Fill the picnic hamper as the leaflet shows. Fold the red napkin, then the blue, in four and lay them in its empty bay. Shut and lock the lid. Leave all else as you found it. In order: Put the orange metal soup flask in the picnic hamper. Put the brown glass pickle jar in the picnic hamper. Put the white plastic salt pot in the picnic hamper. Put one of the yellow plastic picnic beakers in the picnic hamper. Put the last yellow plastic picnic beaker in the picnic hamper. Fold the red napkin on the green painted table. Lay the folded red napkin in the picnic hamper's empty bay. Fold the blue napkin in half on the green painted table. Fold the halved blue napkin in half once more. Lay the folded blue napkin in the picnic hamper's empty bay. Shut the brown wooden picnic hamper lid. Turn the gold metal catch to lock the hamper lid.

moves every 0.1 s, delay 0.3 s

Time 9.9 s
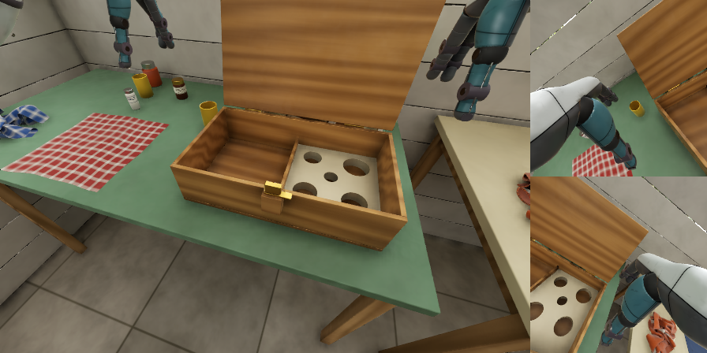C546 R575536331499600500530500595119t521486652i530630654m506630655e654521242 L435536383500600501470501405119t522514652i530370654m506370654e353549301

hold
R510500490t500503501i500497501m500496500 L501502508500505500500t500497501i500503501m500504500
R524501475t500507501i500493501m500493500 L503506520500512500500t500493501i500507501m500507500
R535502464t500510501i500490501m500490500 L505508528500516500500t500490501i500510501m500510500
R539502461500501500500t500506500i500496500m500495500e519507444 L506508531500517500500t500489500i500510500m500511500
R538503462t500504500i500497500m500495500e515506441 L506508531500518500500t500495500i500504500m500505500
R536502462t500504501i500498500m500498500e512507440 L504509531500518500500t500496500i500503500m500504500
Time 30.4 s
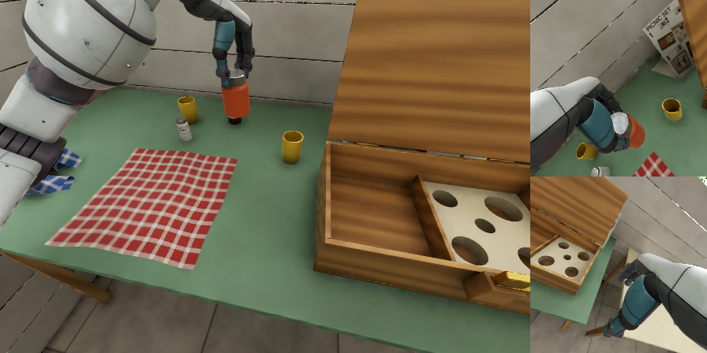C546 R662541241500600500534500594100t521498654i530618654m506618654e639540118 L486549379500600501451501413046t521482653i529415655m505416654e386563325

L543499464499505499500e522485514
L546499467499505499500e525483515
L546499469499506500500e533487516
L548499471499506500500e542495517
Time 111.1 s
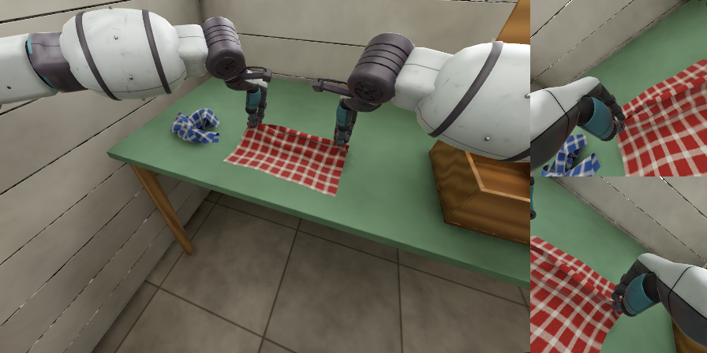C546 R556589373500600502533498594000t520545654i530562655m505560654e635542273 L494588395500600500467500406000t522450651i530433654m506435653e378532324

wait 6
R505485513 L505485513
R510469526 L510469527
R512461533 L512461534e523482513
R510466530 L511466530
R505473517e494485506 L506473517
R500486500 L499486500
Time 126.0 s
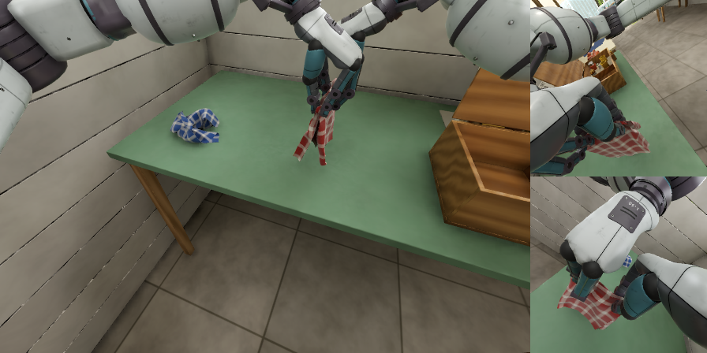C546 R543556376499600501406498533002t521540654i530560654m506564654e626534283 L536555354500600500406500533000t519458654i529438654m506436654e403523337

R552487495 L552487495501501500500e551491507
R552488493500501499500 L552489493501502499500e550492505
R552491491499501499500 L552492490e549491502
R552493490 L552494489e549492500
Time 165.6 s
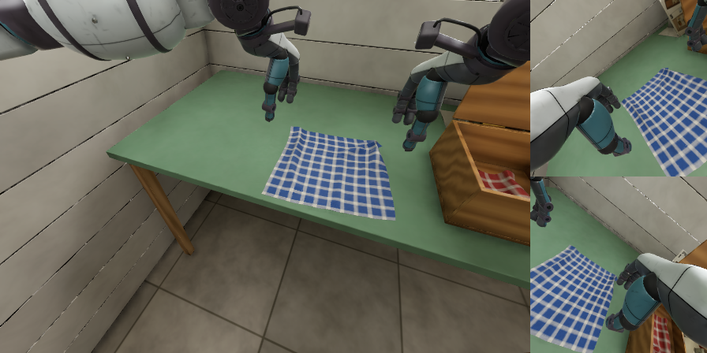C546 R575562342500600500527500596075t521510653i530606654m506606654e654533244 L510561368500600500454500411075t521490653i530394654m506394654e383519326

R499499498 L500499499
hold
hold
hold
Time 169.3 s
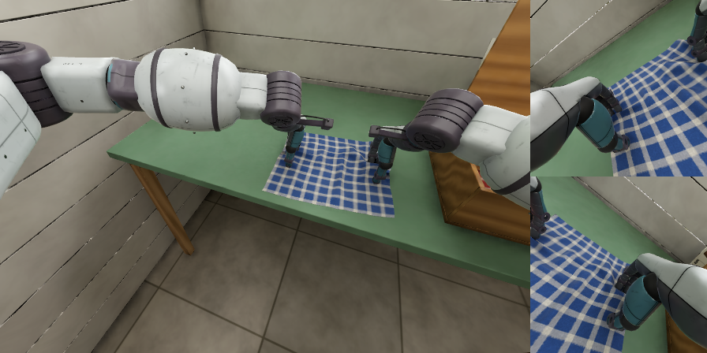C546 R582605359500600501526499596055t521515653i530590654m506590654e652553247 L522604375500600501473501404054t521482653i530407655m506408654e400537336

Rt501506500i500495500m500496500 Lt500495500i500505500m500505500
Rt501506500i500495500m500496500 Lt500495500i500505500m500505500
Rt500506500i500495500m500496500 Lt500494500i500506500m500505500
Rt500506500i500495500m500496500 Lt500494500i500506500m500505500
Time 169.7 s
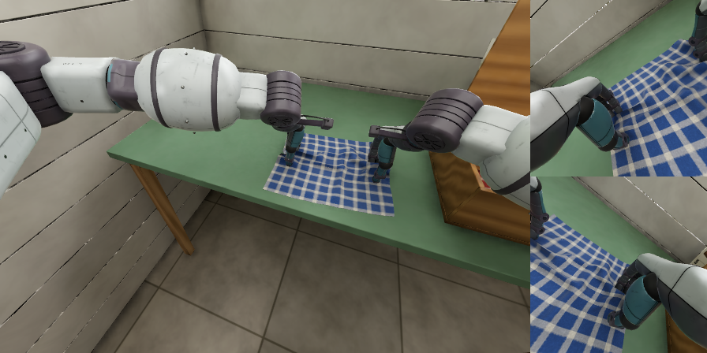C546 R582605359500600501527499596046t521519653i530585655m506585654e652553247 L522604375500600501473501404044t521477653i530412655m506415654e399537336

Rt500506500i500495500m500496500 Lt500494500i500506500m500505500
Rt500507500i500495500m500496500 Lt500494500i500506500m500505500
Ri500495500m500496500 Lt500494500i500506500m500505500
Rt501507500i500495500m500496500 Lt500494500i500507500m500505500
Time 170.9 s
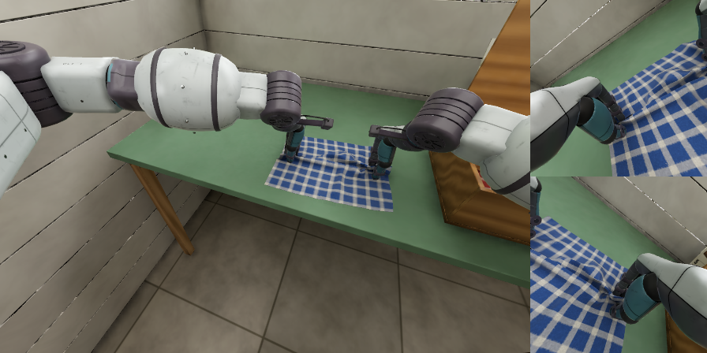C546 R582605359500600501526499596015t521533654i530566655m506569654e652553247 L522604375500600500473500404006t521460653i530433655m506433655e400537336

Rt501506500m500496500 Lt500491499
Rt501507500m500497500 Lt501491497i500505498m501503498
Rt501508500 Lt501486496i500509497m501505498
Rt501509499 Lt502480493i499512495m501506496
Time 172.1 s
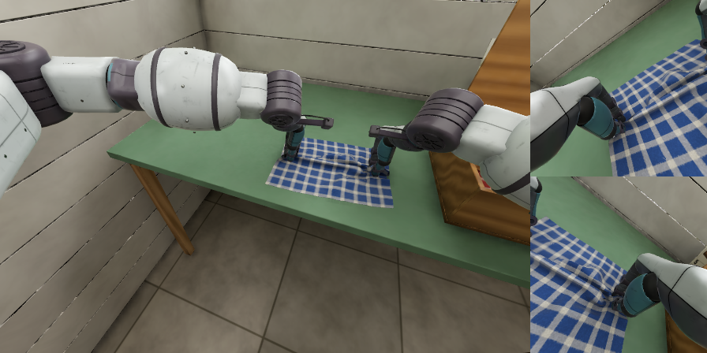C546 R582605359500600501526499596000t521544654i530561654m506560654e652553247 L522604375500600500473500404000t521455654i530437655m505438655e400537336

R501494503 L501493503
R501485505 L502484505e503489501
R500477507 L503476506e503485501
R500474507 L503473506e504486501
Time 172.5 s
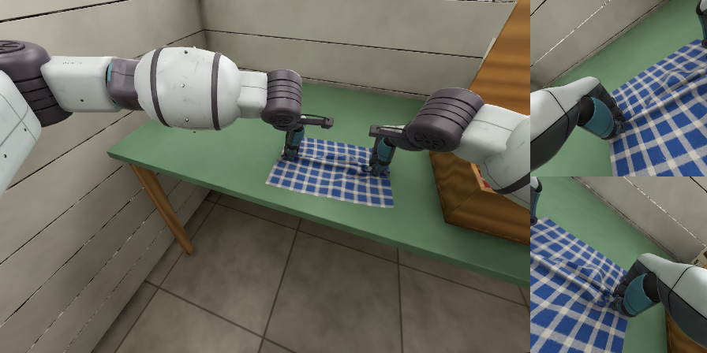C546 R582605358500600501527499596000t520544654i530561654m506560654e652553247 L522604374500600500473500404000t521455654i530436655m505438655e399537336

R500472508 L504473508e504487501
R500474509 L504475508e504489501
R500481507 L503482506e504492501
L501493502
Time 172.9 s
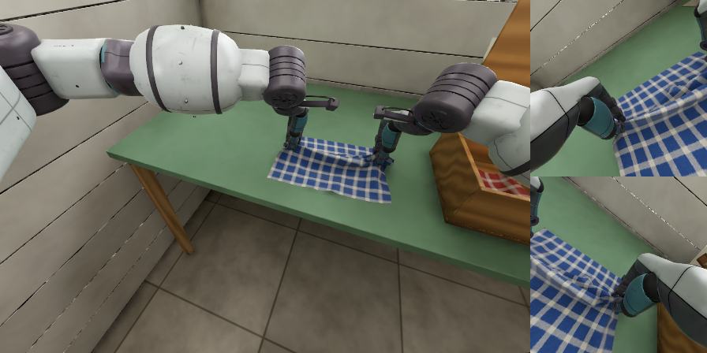C546 R582595361500600501527499596000t520544654i530561654m506560654e651549249 L523594377500600500473500404000t521454654i530436655m505438655e400532336

hold
hold
hold
hold
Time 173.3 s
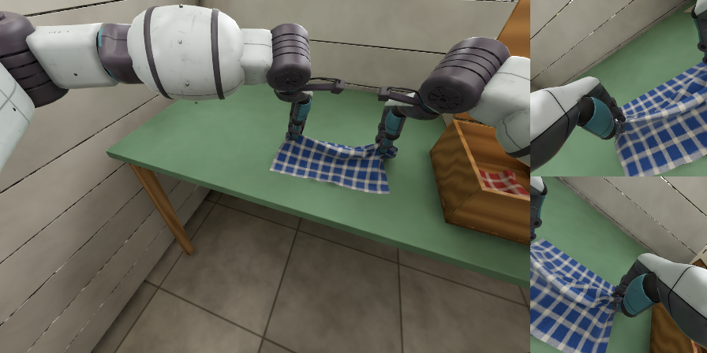C546 R582589363500600501527499596000t520544654i530561654m506560654e650546251 L524588379500600500473500404000t521454654i530436655m505438655e402529336

hold
R501501501 L500501501
hold
hold
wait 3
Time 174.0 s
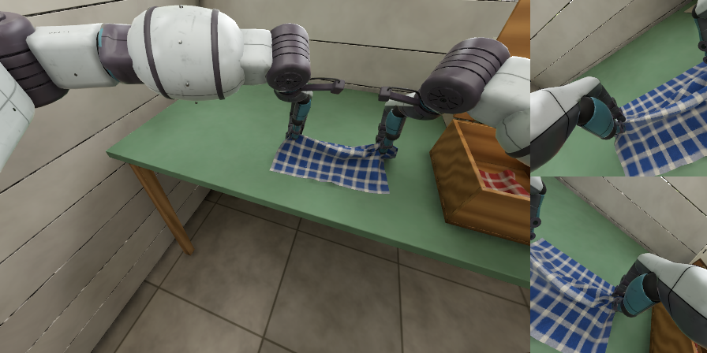C546 R582589364500600501527499596000t520544654i530561654m506560654e650546251 L524588379500600500473500404000t521454654i530436655m505438655e402529336

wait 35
R504487513e497491506 L503487513
R508473526 L506473527
R510466532 L507466533
R510470531 L507470532
R510468529 L506468530e513486503
R508472522e492485513 L504472523e510486501
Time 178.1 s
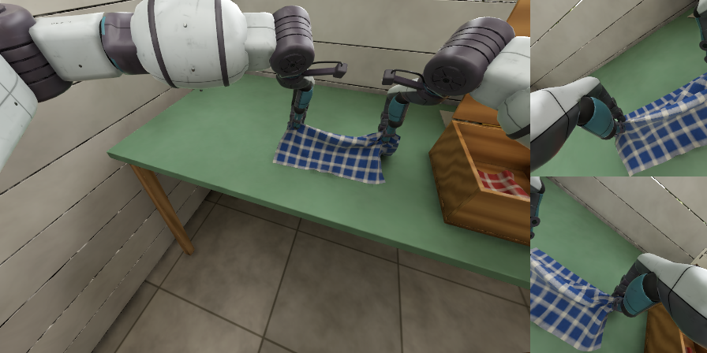C546 R584582371500600501527499596000t520544654i530561654m506560654e649543254 L526581387500600500473500404000t521454654i530436655m505438655e404527337

R501490499e501493498 L498491499e497495500
R494511475e511504483 L492512475e486505496
R491526463e515513476 L489525464e482511496
R491526464e514513477 L490526464e483510494
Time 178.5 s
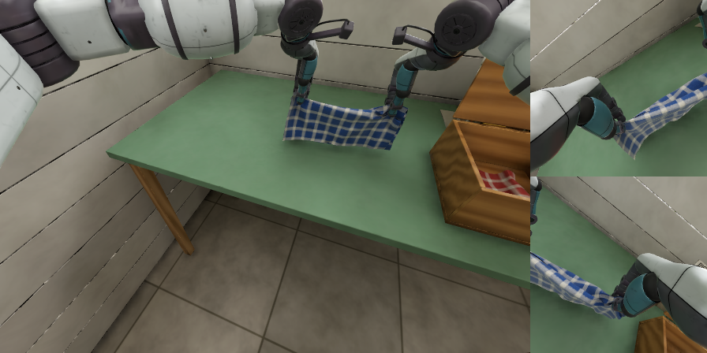C546 R588570381500600501527499596000t520544654i530561654m506560654e644538261 L528569397500600500473499404000t521454654i530436655m505438655e409521338

R492528467e512512479 L490528467e485511495
R493529469e510512480 L491528469e487512497
R493529469e510512479 L491528470e487512497
R493527469e509511481 L491527470e489511496
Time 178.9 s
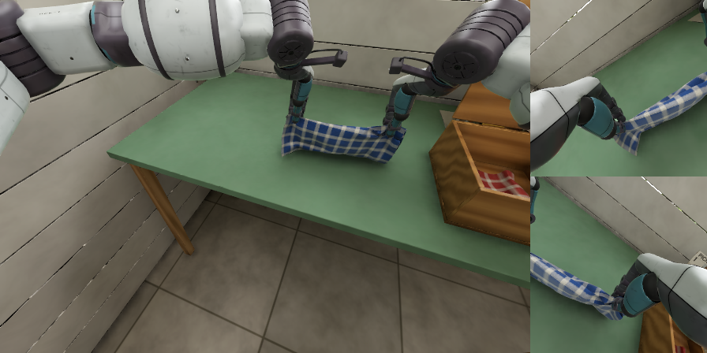C546 R584580367501600502527498596000t520544654i530561654m506560654e649541254 L524579383500600501473501404000t521454654i530436655m505438655e402524336

R493527469e508511481 L490526470e489511497
R493526469e507511482 L490525470e490512496
R494522471e507508482 L491522472e492510497
R495518473 L491519473e494508497
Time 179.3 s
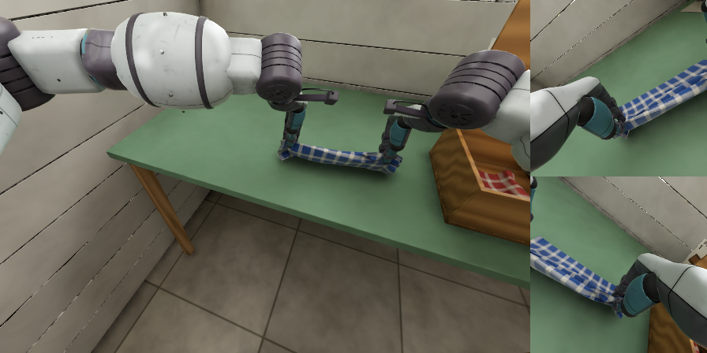C546 R581592354501600502527498596000t520544654i530561654m506560654e654546245 L519590370500600501473501404000t521454654i530436655m505438655e397529334

R495516474 L492517474e493508497
R495515475 L492514476e495507497
R497509484 L494508485
hold
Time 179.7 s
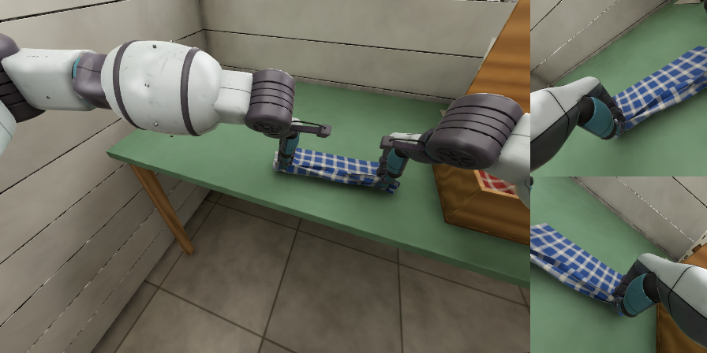C546 R579600341501600502527498596000t520544654i530561654m506560654e656550238 L516599358500600501473501404000t521454654i530436655m505438655e393533333

L500501500
hold
hold
hold
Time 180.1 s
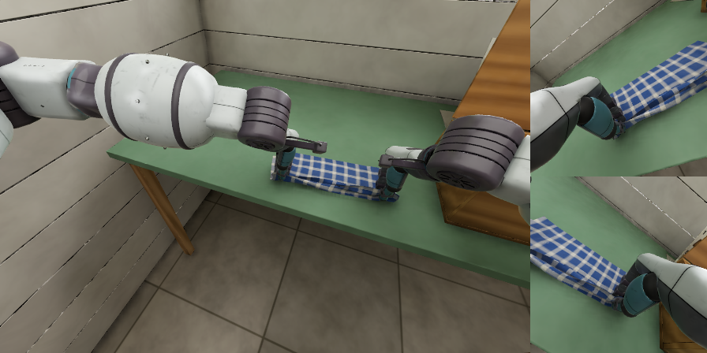C546 R577604336500600502527498596000t520544654i530561654m506560654e658551234 L514602353500600500473500404000t521454654i530436655m505438655e391536332

R500500499i500490496m500496498 Lt502483494m501505497
Rt502506497i500502500m499507501 L499500499t501494498i500500499m500494500
R500500498t501485500i500525503m499526503 Lt500516500i501474503m500475501
R500500498t500469500i499535501m500538502 L499500498t500531500i500466500m500461501
R499500498t500469500i500531500m500528500 Lt500533500i500465500m501471500
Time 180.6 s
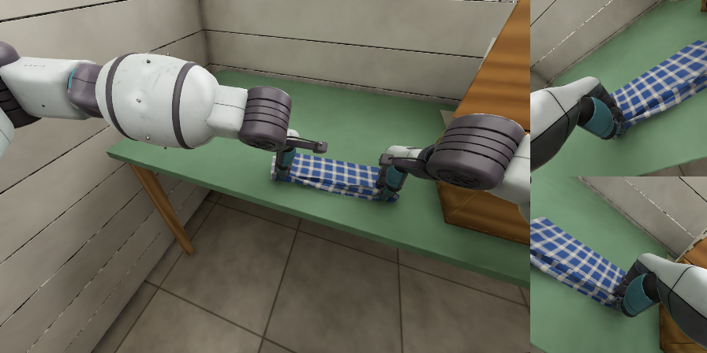C546 R577604336500600501527499596000t520544654i530561654m506560654e658551234 L514603353500600500473500404000t521454654i530436655m505438655e391536332

Ri500519498m501515498 L500500498t500520499i500482497m501484498
R500500499i500510498m500509498 L500500498m500493498
R500500497t500498500i500506499 L499500497
R498500492 L498500493
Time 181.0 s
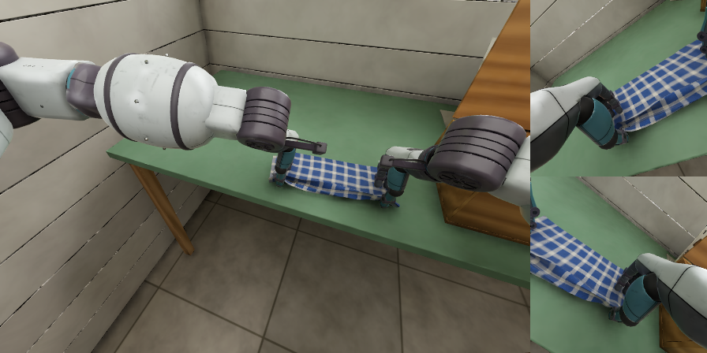C546 R577604335500600501527499596054t521519654i530593656m506595656e658551234 L514603352500600500473500404055t521480654i530404656m505404656e391536332

R496499487 L497499487
R495499484 L496499483
R496498483 L495498483
R496492484 L496492485e498492499
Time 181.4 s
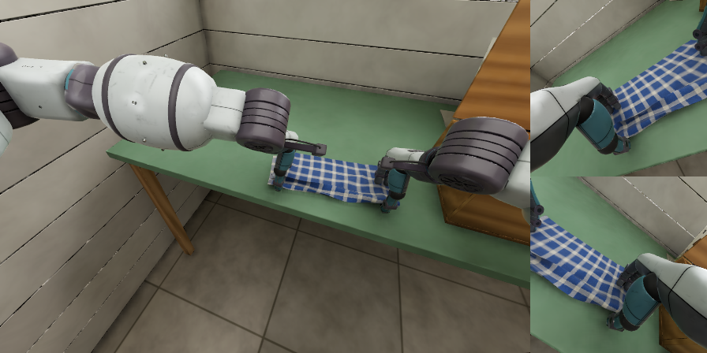C546 R577604333500600501527499596070t521513653i530603654m506603654e658551232 L513603350500600500473500404070t521487653i530397654m505397654e390536331

R497484488e503490495 L497483488
R497475495500499500500e501485501 L500474492
R497471502500498500500 L504471496500501500500
R496477509499492500500 L508478498499508500500
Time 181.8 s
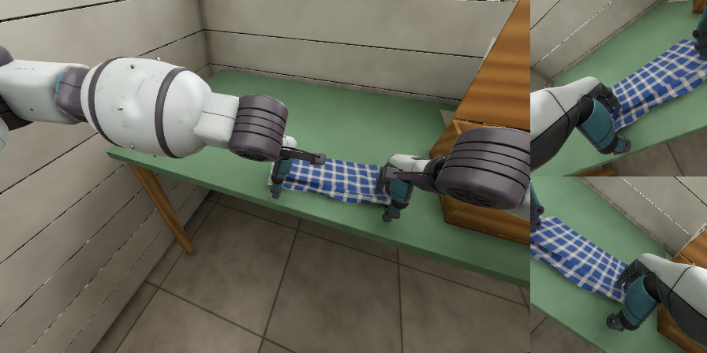C546 R575602326500600502527498596070t521513653i530603655m506604654e659551229 L511601343500600500473500404070t521487653i530397654m505397654e389535331

R496484515499485500500 L511485500499515500500
R495490518500481500500 L513491500500518500500
R494492520500481500500 L515491500500519500500
R494493522500481500500 L516492500500519500500
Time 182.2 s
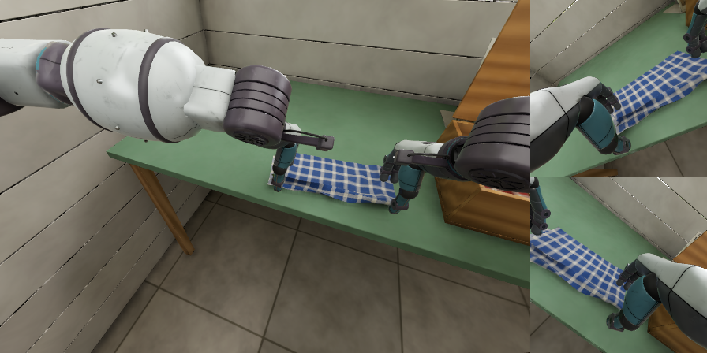C546 R574592326500600502524498597070t521513653i530603655m506604654e660546230 L512591341500600501471501404070t521487653i530397654m505397654e389529331

R494493523500481501500e497495508 L516493500500519499500e499496500
R494493522500481501500 L516493500499520499500e499494499
R494493522500481501500 L516493499499520499500
R494493521500481501500 L516493500500519499500
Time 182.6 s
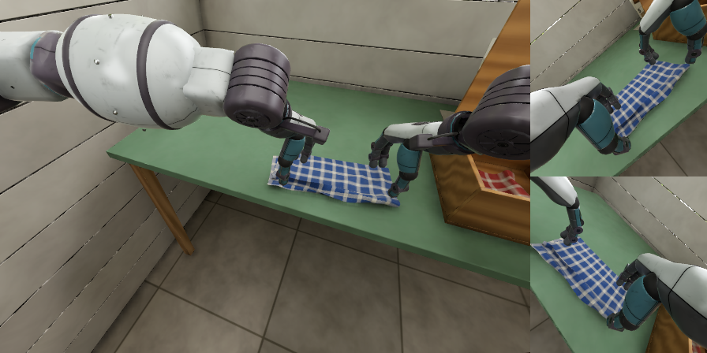C546 R571587335501600501493499600070t521513653i530603655m506604654e659545233 L519586341499600500444500417070t521487653i530397654m505397654e388528330

R494494522500481500500 L516494500500519499500
R494493522500481500500 L517493500499519499500
R493493522500481501500 L517493499499519499500
R494493522500481501500 L516493500500519499500e509497504
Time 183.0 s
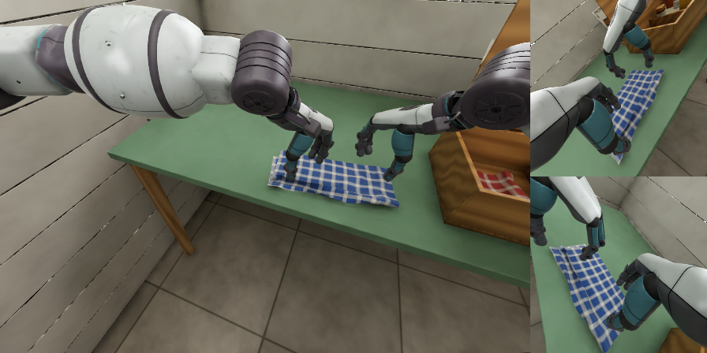C546 R568585344500600501466499594070t521513653i530603655m506604654e657544238 L526584341499600500423500436070t521487653i530397654m505397654e390528331

R494493521500481500500 L516493500500519499500
R493492521500481500500 L517493499499519500500
R493493522500481500500 L516494499499519500500
R494493523500481500500 L517493500499519499500
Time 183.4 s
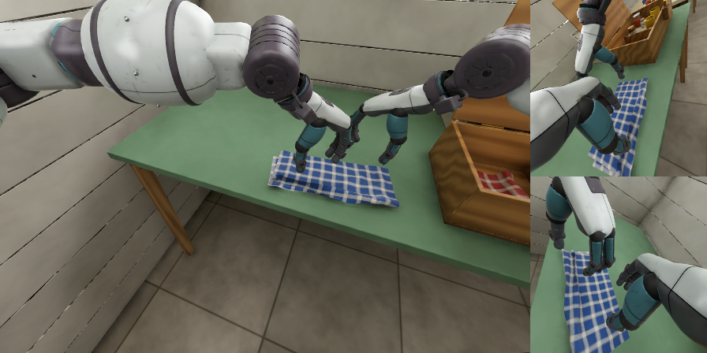C546 R566582354500600500440500580070t521513653i530603655m506604654e653544247 L533581340500600501408500461070t521487653i530397654m505397654e393527333

R494493522500481500500 L516493500500519499500
R493493521500481500500e481498529 L516493499500519500500
R493493521500482500500 L516493499500519500500e521502508
R494492522500482500500 L517493499499519500500
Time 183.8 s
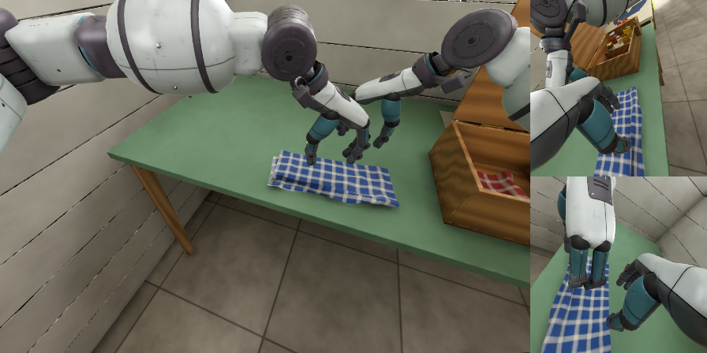C546 R563579363500600501420500560070t521513653i530603655m506604654e646546258 L540578340500600500401500488070t521487653i530397654m505397654e400528336

R494493521500482500500 L516492500499517500500
R496497513499489499500 L509497500500510500500
R498499504 L503499500500504499500
hold
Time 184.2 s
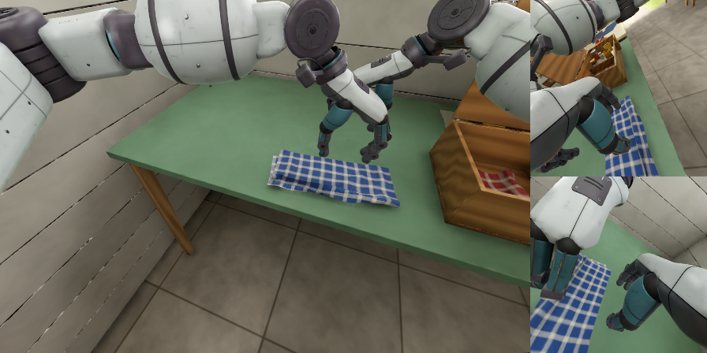C546 R560575372499600501407499536070t521513653i530603655m506604654e637544271 L547574339500600500401500517070t521487653i530397654m505397654e409528339

R500499499501500500500
L500500500
hold
R500500500
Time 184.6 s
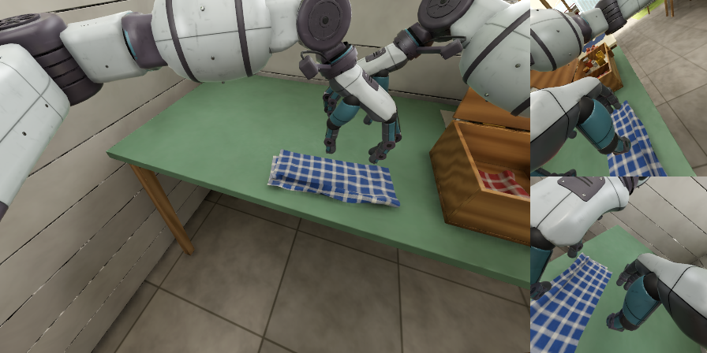C546 R559574376500600500404500526070t521513653i530603655m506604654e633544276 L550573339500600500404500527070t521487653i530397654m505397654e413530340

hold
hold
hold
R500500500
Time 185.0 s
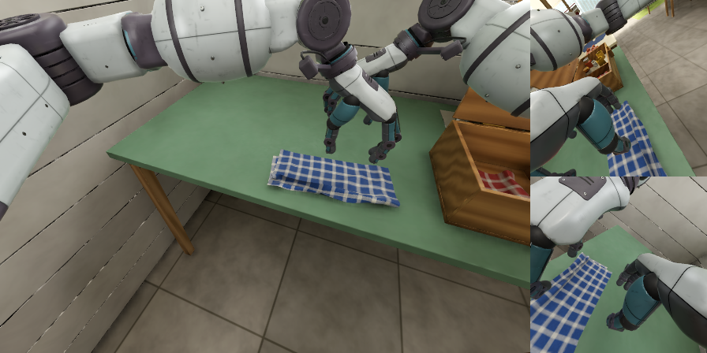C546 R559575376500600500403500526070t521513653i530603655m506604654e633544276 L549573339500600500404500527070t521487653i530397654m505397654e413530340

hold
hold
R496515490 L497517500
R491531481 L494534500e495515499
R488540477500500501500e512520484 L493543500e493517498
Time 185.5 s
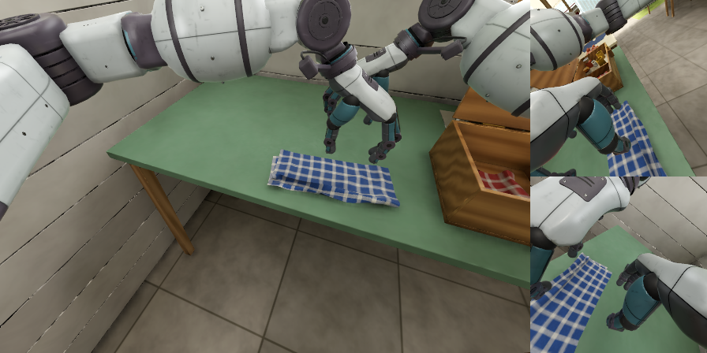C546 R559574376500600500403500526070t521513653i530603655m506604654e633544276 L549573339500600500404500526070t521487653i530397654m505397654e413530340

R488537478e511518484 L494540500e493517498
R490536479e509518485 L495539500e495518498
R491536482500500501500e507519487 L496536500
R494532490e504516491 L498529500
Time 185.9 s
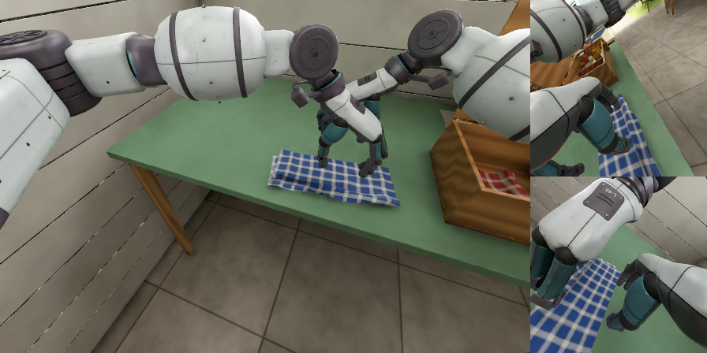C546 R555587368499600500404499526070t521513653i530603655m506604654e636549271 L547587339500600500404500526070t521487653i530397654m505397654e411535339

R498528496e501513495 L499524500
R500519500 L500517500
R500514500 L500512500
L500506499
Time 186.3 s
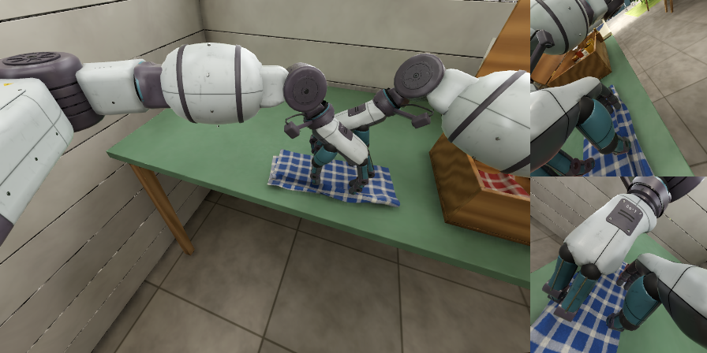C546 R552601362499600501404499526070t521513653i530603655m506604654e639557266 L546601339500600500404500527070t521487653i530397654m505397654e409542339

R500503500
Lm500500501
Lm501500501
Rt501503500i500498500m500498500 Lt501496500i499502500m501501500
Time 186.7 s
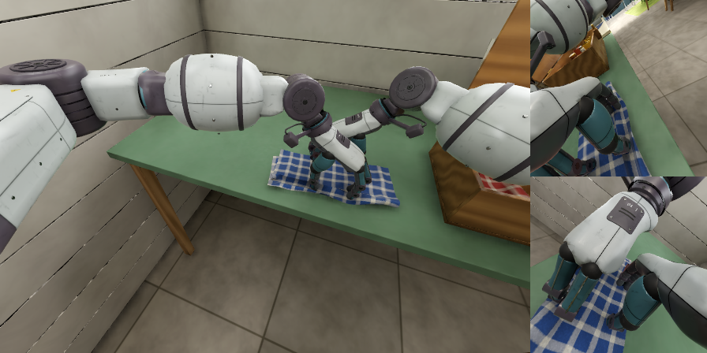C546 R552605362499600501404499526071t521513653i530603655m506604654e639559266 L546605339500600500404500526070t521488653i530397654m505397654e409545339

Rt500507500i500495500m500495500 Lt500494500i500505500m500504500
Ri500495500 Lm500505500
Ri500495500m500495500 Li500505500
Ri500495500m500495500 L500503501t501495500i500505500m500505500
Rt501504500i500495500m500495500 Li500505500
Rt501504500i500495500m500495500 Lt501496500i500504500m500504500
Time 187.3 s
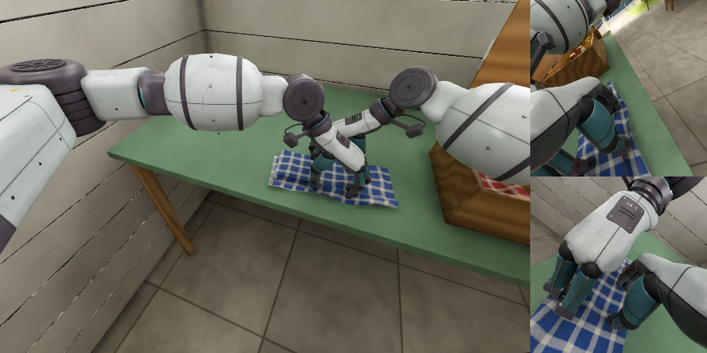C546 R552605362499600501404499526064t521516653i530599655m506600654e639559266 L546605339500600500404500526064t521485653i530401654m506400654e409545339

Rt501505500i500495500m500495500 Lt500495500i500504500m500504500
Ri500495500m500495500 Li500504500m500504500
Rt500505500i500495500m500496500 Lt500495500i500504500m500504500
Rt500505500i500495500m500496500 Lt500495500i500504500m500504500
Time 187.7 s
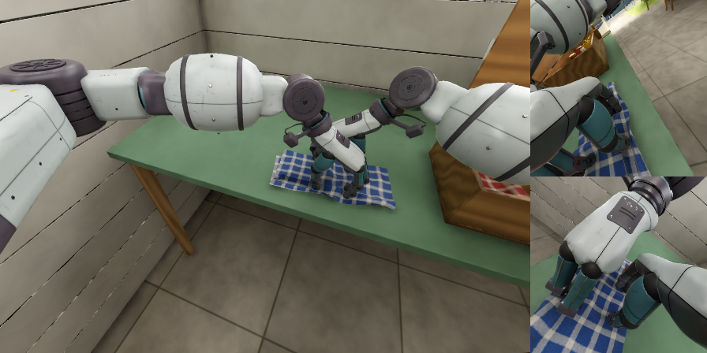C546 R552605362499600501404499526056t521518653i530594655m506594654e639559266 L546605340500600500404500526057t521482653i530406654m506404654e409545339

Rt500505500i500495500m500496500 Li500504500m500504500
Rt500505500i500495500m500496500 Lt501495500i500504500m500504500
Rt501506500i500495500m500496500 Lt501495500i500504500m500504500
Ri500495500m500496500 Lt501495500i500504500m500504500
